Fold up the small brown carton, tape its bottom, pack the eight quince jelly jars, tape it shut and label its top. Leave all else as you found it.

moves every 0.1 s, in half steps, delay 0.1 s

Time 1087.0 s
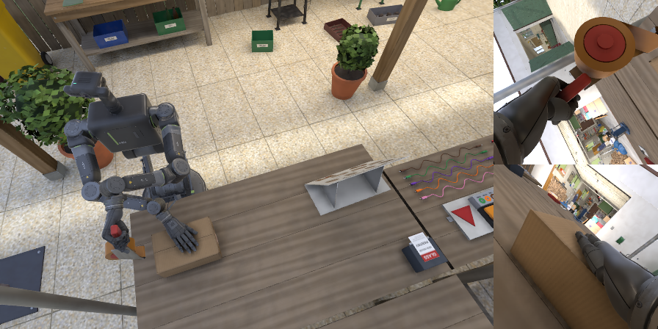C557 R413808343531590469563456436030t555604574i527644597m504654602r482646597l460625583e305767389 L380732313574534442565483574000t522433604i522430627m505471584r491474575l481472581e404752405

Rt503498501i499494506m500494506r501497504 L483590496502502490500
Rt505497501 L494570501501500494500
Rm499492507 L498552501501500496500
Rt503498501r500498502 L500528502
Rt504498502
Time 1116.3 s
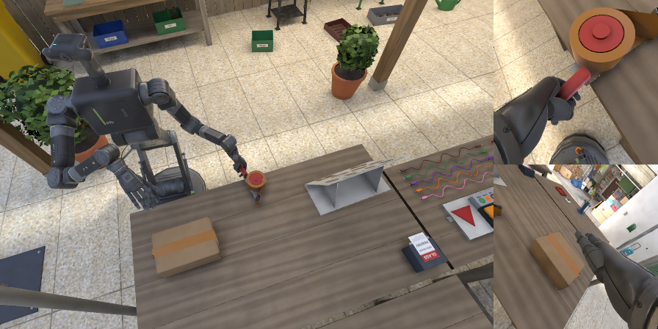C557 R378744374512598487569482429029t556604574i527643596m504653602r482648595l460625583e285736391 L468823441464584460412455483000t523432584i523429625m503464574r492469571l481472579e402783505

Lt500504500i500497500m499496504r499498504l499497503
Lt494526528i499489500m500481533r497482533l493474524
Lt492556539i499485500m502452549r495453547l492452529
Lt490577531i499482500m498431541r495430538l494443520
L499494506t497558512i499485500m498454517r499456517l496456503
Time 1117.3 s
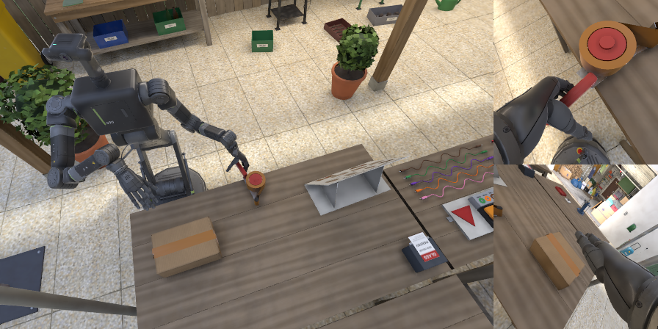C557 R378743374512598487569482429029t556604574i527643596m504653602r482648595l460625583e285736391 L469815445466585459412456483095t516509624i521399626m503399625r487399622l472400605e403782508

L506446532r500499500
L504452528t499499500
L503462521l500499500
L502470515
L502480511
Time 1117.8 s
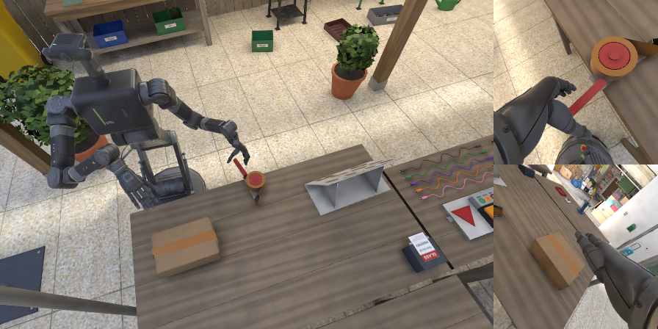C557 R378743374512598487569482429029t556604574i527643596m504653602r482648595l460625583e285736391 L471805452466585459412456483093t515507624i521399626m503399626r487398622l472400605e405781512

hold
hold
hold
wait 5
R475494494500502500500 L489480485499508496500
R448490487500506500500 L479458470498518491500
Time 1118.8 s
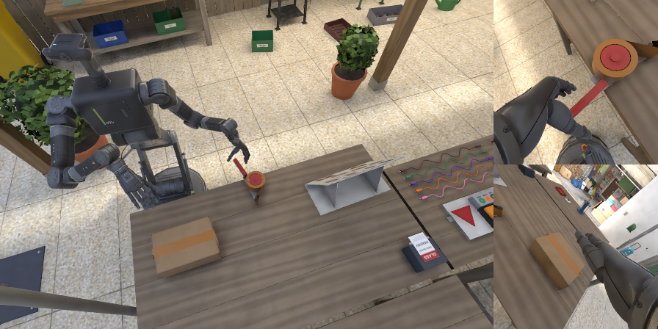C557 R377743374512598487568482429029t556604574i527643596m504653602r482648595l460625583e284736391 L471803452466585460411457484094t515507624i521399626m503399626r487398622l473401605e406780512

R413484479499512498500 L464430452498528485500
R393482474499514498500 L457414442497536481500
R382480471498516500500 L452402435495540478500
R377480472498516500500 L451400432495544478500
R373480471498516500500 L449396430495544478500e566478475
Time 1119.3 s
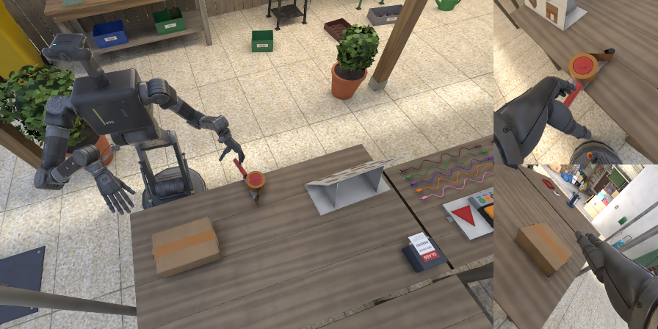C557 R352739368512598484559480422029t556604574i527643596m504653602r482648595l460625583e264737391 L461783438469589467405472513094t515507624i521399626m504399626r487398622l473401605e413779509

R374480469498516500500 L450396428495544478500e593456490
R374480469498516500500 L449396430496544476500e622426507
R371478471498518500500e395482534 L447396429496544476500e633404504
R373478471498516500500 L447398431495544478500e627392486
R374478469498516500500 L447396429495544480500e609396459
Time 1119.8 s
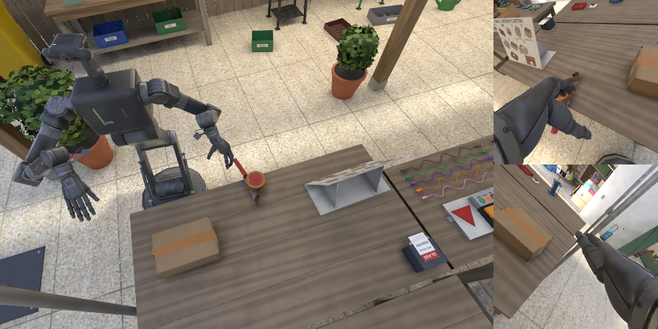C557 R321734360510598480548478415029t556604574i527643596m504653602r482648595l460625583e238734399 L449758421476594474413491549094t515507624i521399626m504399626r487398622l473401605e441760507

R374480469499516498500 L447398429495544478500
R380480470499516498500 L447398429495544478500
R397482475498514500500 L452404435495540480500
R418486480500512500500 L459414442494536482500e556380456
R437490487500508500500 L463422448496532484500e551368477
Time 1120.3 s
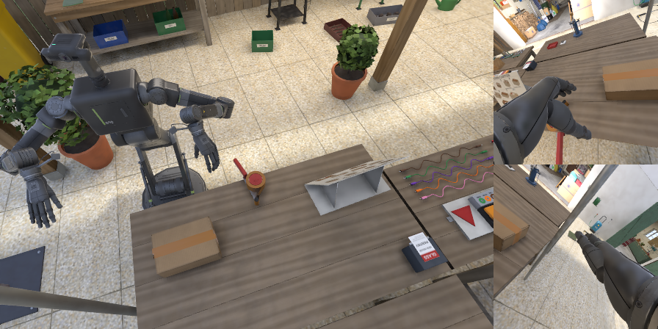C557 R294730353509597478537476410029t556604574i527643596m504653602r482648595l460625583e218729412 L437735405486597479435507576094t515507624i521399626m504399626r487398622l473401605e460735492

R455492491500506500500 L470432456495528486500e531400473
R468494494498504500500 L473436460495526488500
R477494494498504500500 L471442460496526491500
R483496494 L465428450495530486500
L455414440496536483500
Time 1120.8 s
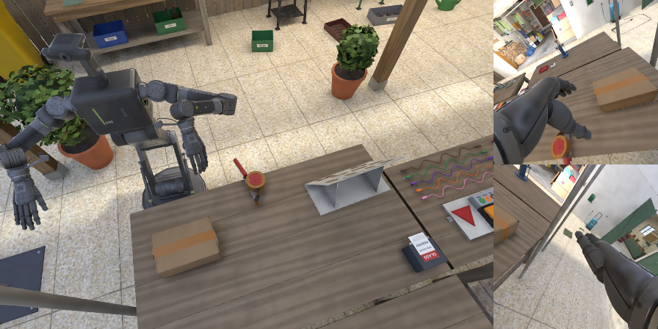C557 R286728352509597477533475409029t556604574i527643596m504653602r482648595l460625583e213727417 L430720395492597479456515589094t515507624i521399626m504399626r487398622l473401605e463723477

L447406429494544476500
L442414426494548474500
L451472439495540478500
L468550461497526487500
L489600485498512493500
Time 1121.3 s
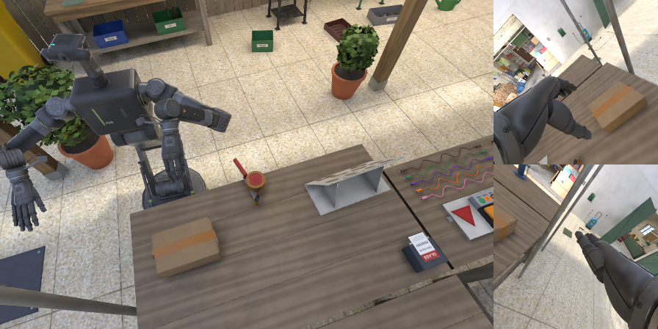C557 R285729351509597477533476409029t556604574i527643596m504653602r482648595l460625583e213727417 L418709379502597477491523597094t515507624i521399626m504399626r487398622l473401605e456722454

L500602500
L503580505
L501560502500500502500
L500534502
hold
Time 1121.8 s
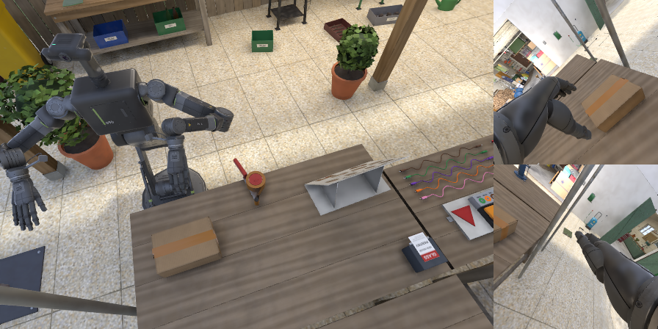C557 R286729351509597477533475409029t556604574i527643596m504653602r482648595l460625583e213727417 L418728379502597476494524597093t515507624i521399626m504399626r487398622l473401605e458730465

hold
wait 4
L501498502
R501500502
hold
hold
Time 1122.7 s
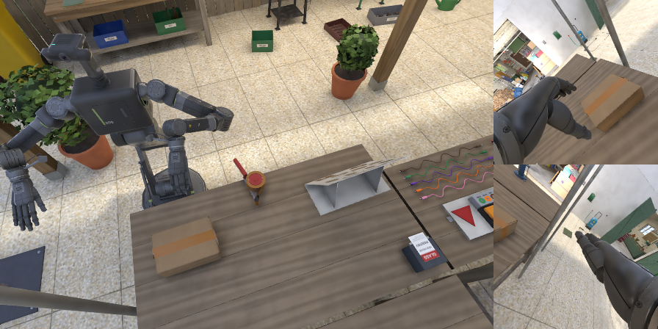C557 R286729351509597477533475409029t556604574i527643596m504653602r482648595l460625583e213727417 L418729379502597476494524597093t515507624i521399626m504399626r487398622l473401605e458730465

hold
Rt502498501i499498503m500493507r501496505l502496505
Ri498498503r503494507l504496506
Rt502498501i497498503m499493507r503494507l504498503
Rt502498500i498494506m499492506r501493507l500495505
Rt502498500i499493506m499492506r498493507l496494506
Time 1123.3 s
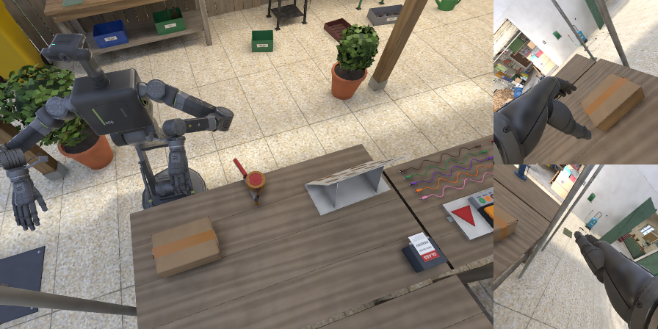C557 R286729351509597477533476409026t558602575i524641600m504646610r484641602l464621589e213727417 L418729379502597476494524597093t515507624i521399626m504399626r487398622l473401605e458730465

Rt502498499i500493506m499492506r494492507l496494506
Rt502497499i500493506m500492505r495492506l496493505
Ri500493505m500492505r496492506l496493505
Rt503496500i500493505m500492505r499492505l497493505
Rt506494502i500492505m500491505r500492505l497493504
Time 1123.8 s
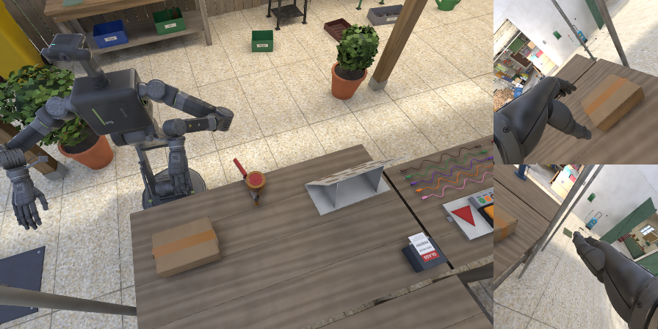C557 R286729351509597477533475409017t560598574i524629610m503632619r478629613l457608599e213727417 L418729379502597476494524597093t515507624i521399626m504399626r487398622l473401605e458730465

Rt508493503i499492505m500491504r501492505l497492504
Rt509492504i499492504m500491504r501492504l497492504
Rt507490506i499492504m500491504r501492504l498492503
Rt505490508i500492504m500491503r501491504l499492503 B500501500
Rt504489508i500492503m500491503r501491503l500492503 B500504500
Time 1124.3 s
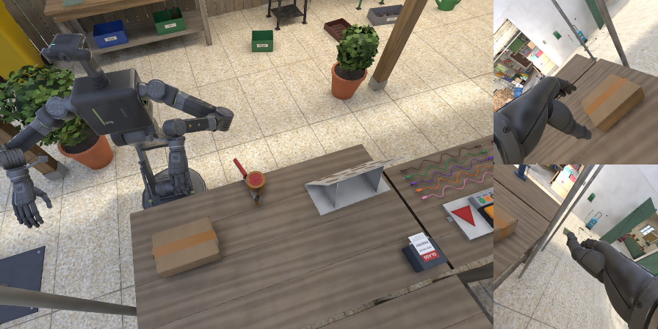C557 R286729351509597477533475409015t571586580i523616617m503618626r480616620l453595605e213727417 L418729379502597476494524597093t515507624i521399626m504399626r487398622l473401605e458730465

Rt504489507i500492503m500491502r501491503l501493503 B500508500
Rt504490505i499492503m500491502r501491503l502493502 B500512500
Rt505490504i499492502m500491502r501491502l502493502 B499517500
Rt506489503i499491502m500491501r501491502l503493502 B499521500
Rt506489503i500491502m500491501r501491502l503493501 B499525500
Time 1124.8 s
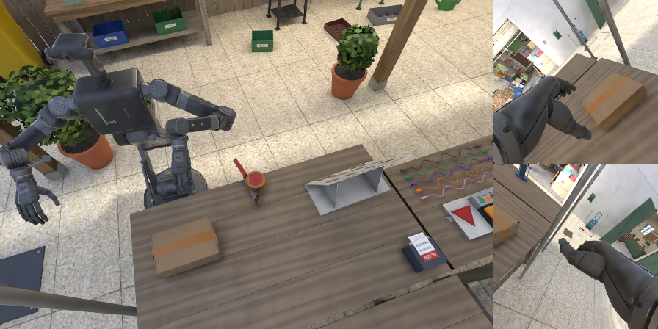C557 R291729352509597477533476409018t578570590i522603621m503603629r481601624l455584609e220727418 L423728380502597476494524597093t515507624i521399626m504399626r487398622l473401605e465730467

Rt505489503i500493502m500491501r501491501l503493501 B500529500
Rt505489502i500493501m500491500r501491501l502493501 B499534499
Rt505489502i499493501r501491501l502493501 B499537499
Rt504489501i499494501m500496499r501491500l503493500 B499540500
Rt504489501i500495501m500497499r501491500l503493500 B499544500
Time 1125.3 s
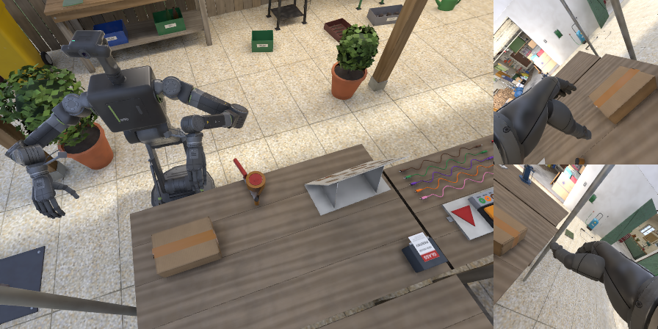C557 R307729356509597477533476409022t586553594i521591624m503590630r483586627l460572611e237727422 L440729384502597476494524597093t515507624i521399626m504399626r487398622l473401605e482730471

Rt503489501i500494501m501497499r501491500l503493500 B499548500
Rt503489500i500494501m501497499r501491499l502493499 B499552499
R503496503t503489500i500494501m500497499r502491499l503493499 B499554500
Rt503489500i500496500m500497499r502491499l503493499 B498556500
Rt503488500m500497499r501491498l503493499 B498559500
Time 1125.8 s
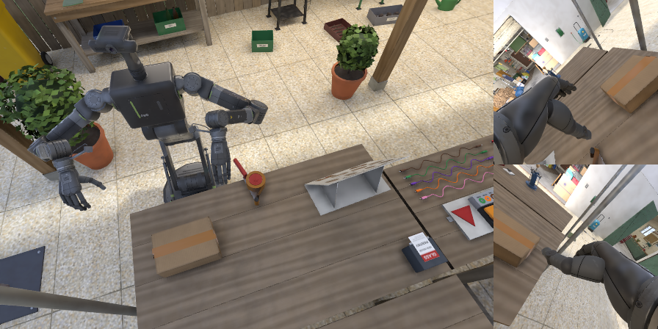C557 R333729362509597477533475409032t591536594i521582625m504585628r485572626l464561610e263727429 L465729389502597476494524597093t515507624i521399626m504399626r487398622l473401605e508730477

Rt502490500m500497499r501491498l502493498 B498562499
Rm500498499r501492498l502493498 B499564499
Rt499496500m500498499r501492497l503493498 B499566500
Rt499498501m500498499r501492497l503494498 B498568500
Rt499499501m500499499r501492497l503494497 B498569500
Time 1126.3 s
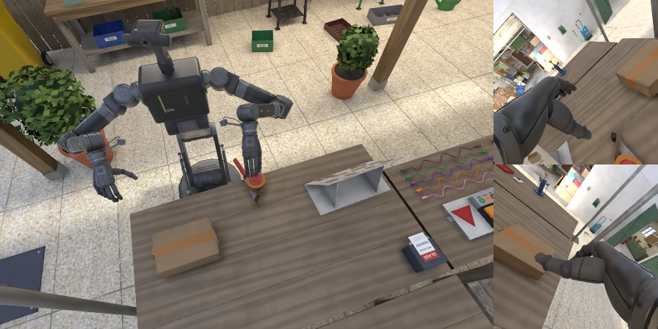C557 R364729370509597477533475409041t593525595i521581625m504581626r487558622l468549607e295727436 L497729397502597476494524597093t515507624i521399626m504399626r487398622l473401605e541730484

Rt499499501r501492496l503494497 B498570499
Rt496498504r501492496l502494497 B498572499
Rt493497506r501493496l500494497 B498572499
Rt492497507r501493496l499494497 B498573500
Rt491497507r501493495l498494496 B498573500
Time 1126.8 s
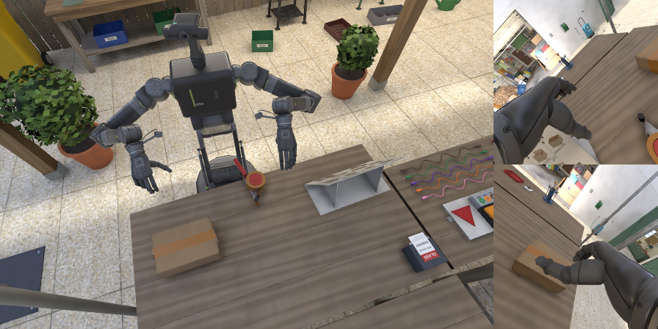C557 R400729378508597477532475409044t587522600i521581625m504580625r489545616l474545604e331727445 L533728405502597476494524597093t515507624i521399626m504399626r487398622l473401605e577730492

Rt491498507r501493495l498494496 B498573500
Rt491498506r501493495l498494496 B499572499
Rt491498506r501494495l498494496 B499572499
Rt490498506r501494494l497494496 B498571499
Rt490498505r501494494l497494496 B498569500
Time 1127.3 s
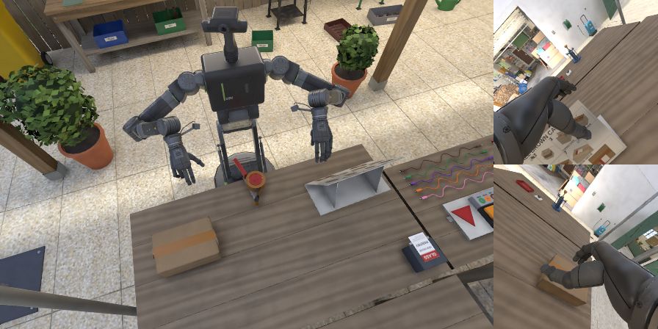C557 R437729387508597477532475409048t572518611i521581625m504580625r490534608l476543600e368727454 L569729413502597476494524597093t515507624i521399626m504399626r487398622l473401605e613730500

Rt490499505r501495494l497495496 B498568500
Rt490499505r501496495l497495496 B499567500
Rt489499504r500498496l497495496 B498565499
Rt489499504r500499497l497495496 B498563499
Rt489499503r500499497l497495496 B498561500
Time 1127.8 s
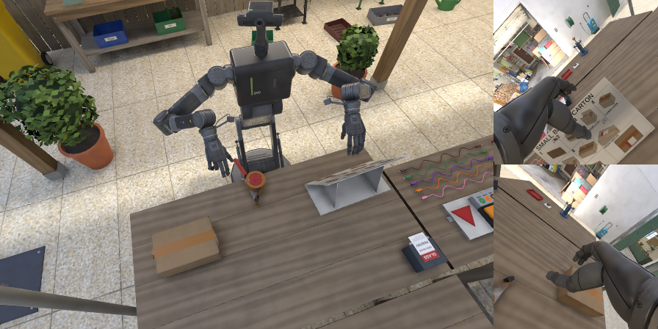C557 R470729395508597477532476409050t555516619i521581625m504580625r491528600l476544597e401727461 L603729421502597476495524597093t515507624i521399626m504399626r487398622l473401605e646730507

Rt489499503r500499497l497495496 B499558500
Rt489500503r500499497l497495496 L498498501 B499554500
Rt489500502r500499497l497495496 B499552499
Rt489501502r500500497l497495496 B499549500
Rt489501501l497495496 B499546500
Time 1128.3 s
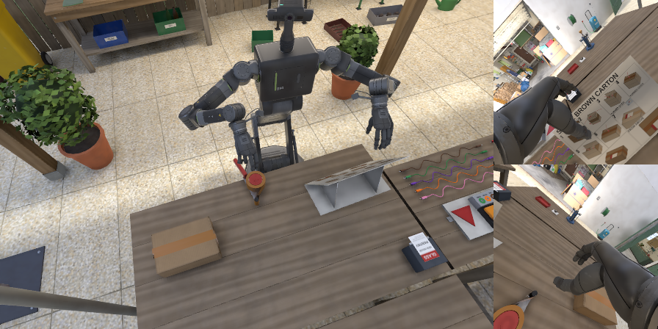C557 R498729401508597477532476408050t538515623i521581625m504580625r491527595l476545593e428727467 L631729427502597476495524597093t515507624i521399626m504399626r487398622l473401605e674730513

Rt489501501r500500497l498495496 B499542500
Rt489501501r500500497l498496496 B499539499
Rt489501500r500500497l498496496 B499535499
Rt490501500r500500497l498496496 B499530500
Rr500500497l498496496 B499526500
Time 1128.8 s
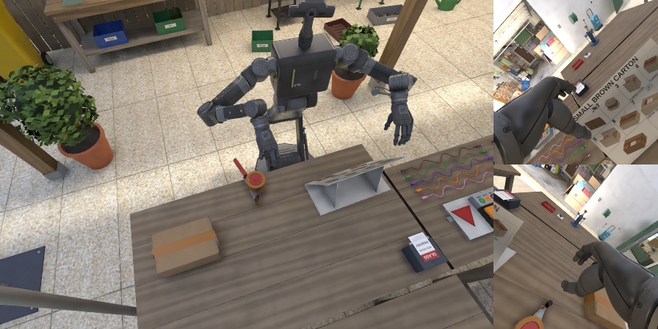C557 R518728406508597477532476408049t520517625i521581625m504580625r491527590l476545589e447727472 L651729431501597476495524597093t515507624i521399626m504399626r487398622l473401605e693730517

Rr500500497l498496496 B499523500
Rr500500497l497496497 B500518500
Rr500500497l497496497 B500514500
Rr500501498l497496498 B500509500
Rr500501498l497496498 B500505500
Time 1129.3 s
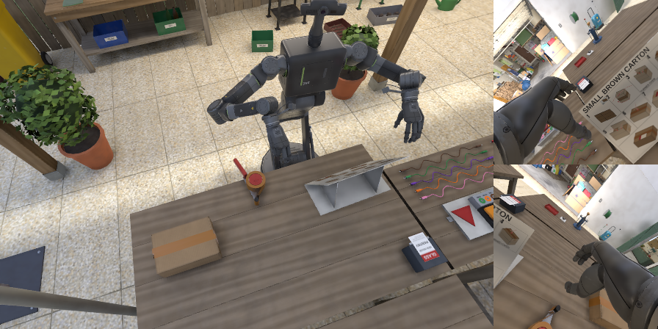C557 R528729408508597477532476408048t515517625i521581625m504580625r491527585l476538582e456727474 L661729434501597476495524597093t515507624i521399626m504399626r487398622l473401605e701730519

Rr500501498l497496498
Rr500501498l497496498
Rr500501498l497496497
Rr500501497l497497498
hold
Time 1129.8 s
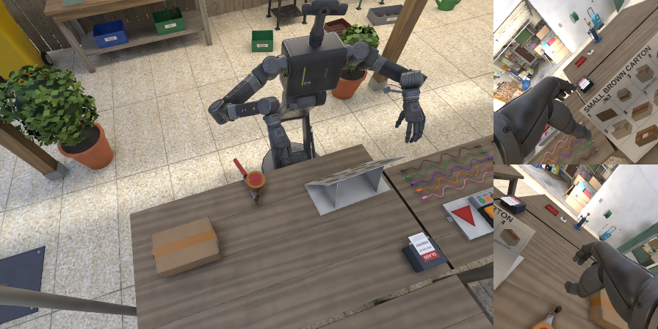C557 R528729408508597477532476408048t515517625i521581625m504580625r491528581l476531577e456727474 L661729434502597476495524597093t515507624i521399626m504399626r487398622l473401605e702730519

Rr500501497
Rr500501497
hold
Rr500501497
hold
Rr500501497
R500484502
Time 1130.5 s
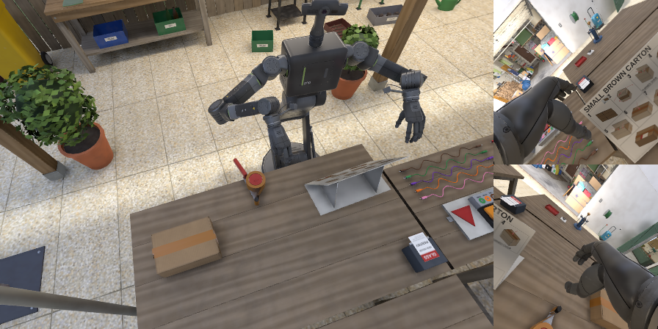C557 R528729408508597477532475408048t515517625i521581625m504580625r491530575l476530576e456727474 L661729434502597476495524597093t515507624i521399626m504399626r487398622l473401605e702730519

R500460502r500501497
R500430502
R500404500
R492398508500508498500
R472414520503522495500
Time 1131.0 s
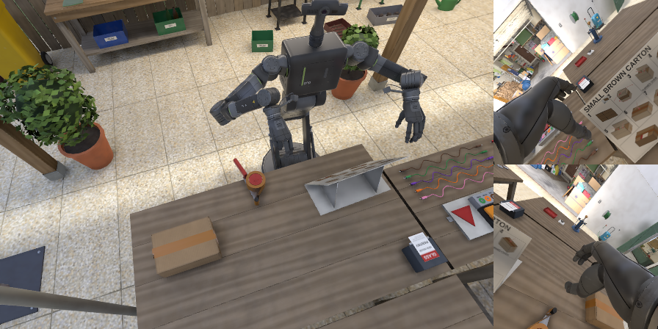C557 R528712408508597477530475408048t515517625i521581625m504581625r491531572l476530576e461721466 L661729434502597476495524597093t515507624i521399626m504399626r487398622l473401605e702730519

R453468532504536491500
R439532539505546489500
R436586542505548489500
R434604542507550487500
R437604540507548487500
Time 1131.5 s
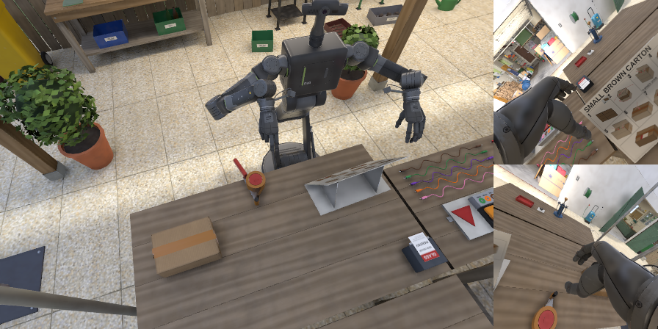C557 R514720416509597478493478403048t515517625i521581625m504581625r491531572l476530576e450721479 L661729434502597476495524597093t515507624i521399626m504399626r487398622l473401605e702730519

R439606541507550487500
R439606541507550489500
R441606541505550489500
R439604539505548487500
R439606539507548487500
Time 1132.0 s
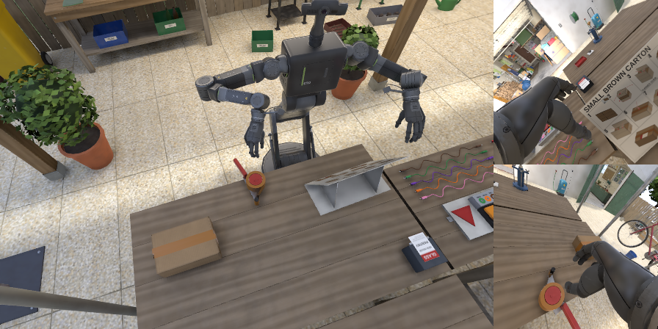C557 R499747426510597478452486413048t515517625i521581625m504581625r491531572l476530576e439706501 L661728434502597476495524597093t515507624i521399626m504399626r487398622l473401605e702730519

R437606540507550487500
R441604539507550487500
R441598537505548489500
R449588533504542491500
R456570526504534493500
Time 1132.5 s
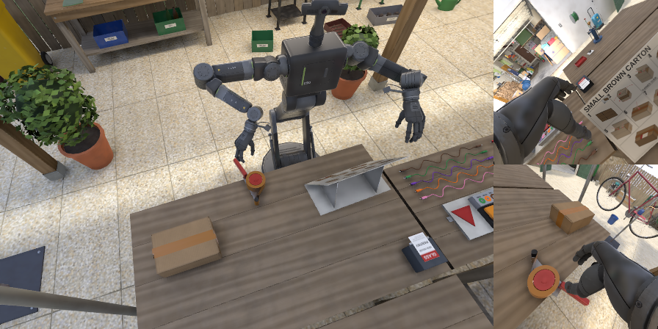C557 R484772436512597479421496439048t515517625i521581625m504581625r491531572l476530576e439698504 L661729434502597476495524597093t515507624i521399626m504399626r487398622l473401605e702730519

R470552520504524493500
R481532512503516497500
R492514506502508499500
hold
R502498500
